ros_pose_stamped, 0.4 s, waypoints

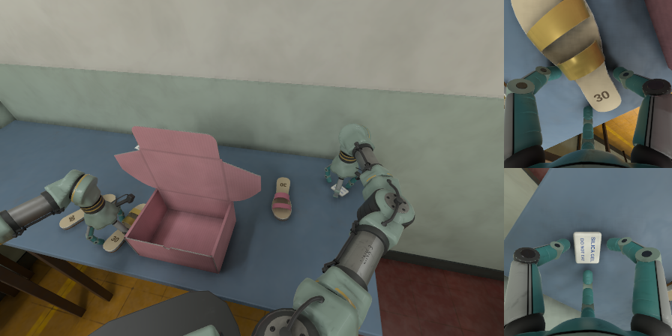R 472 -646 14, 0 0 -100, 24 97 0, 64, tips 0 -39 147, 35 20 146, -36 20 146. L 565 148 15, 0 0 -100, -68 -73 0, 87, tips 0 50 147, 45 -26 147, -45 -26 147. Base. Camera 19 -172 721, 67 -20 -71, -33 -94 -4
right_pose: {position: {x: 0.4716, y: -0.6456, z: 0.0145}, orientation: {x: 0.122, y: 0.992, z: 0.001, w: 0.000}}
right_gripper: {position: 0.0644}
right_thumb: {thumb_x: 0.0000, thumb_y: -0.0390, thumb_z: 0.1466}
right_index: {index_x: 0.0353, index_y: 0.0200, index_z: 0.1463}
right_middle: {middle_x: -0.0357, middle_y: 0.0202, middle_z: 0.1463}
left_pose: {position: {x: 0.5652, y: 0.1479, z: 0.0146}, orientation: {x: -0.930, y: 0.367, z: 0.000, w: 0.002}}
left_gripper: {position: 0.0872}
left_thumb: {thumb_x: 0.0000, thumb_y: 0.0503, thumb_z: 0.1468}
left_index: {index_x: 0.0454, index_y: -0.0260, index_z: 0.1465}
left_middle: {middle_x: -0.0453, middle_y: -0.0260, middle_z: 0.1466}
base: {forward: 0.0000, left: 0.0000, turn_left: 0.000}

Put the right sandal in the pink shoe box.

right_pose: {position: {x: 0.4716, y: -0.6458, z: 0.0123}, orientation: {x: 0.122, y: 0.992, z: -0.001, w: -0.001}}
right_gripper: {position: 0.0286}
right_thumb: {thumb_x: 0.0000, thumb_y: -0.0192, thumb_z: 0.1465}
right_index: {index_x: 0.0185, index_y: 0.0112, index_z: 0.1462}
right_middle: {middle_x: -0.0195, middle_y: 0.0110, middle_z: 0.1463}
left_pose: {position: {x: 0.5649, y: 0.1476, z: 0.0131}, orientation: {x: -0.930, y: 0.367, z: 0.002, w: 0.001}}
left_gripper: {position: 0.0622}
left_thumb: {thumb_x: 0.0000, thumb_y: 0.0450, thumb_z: 0.1469}
left_index: {index_x: 0.0288, index_y: -0.0163, index_z: 0.1465}
left_middle: {middle_x: -0.0383, middle_y: -0.0226, middle_z: 0.1467}
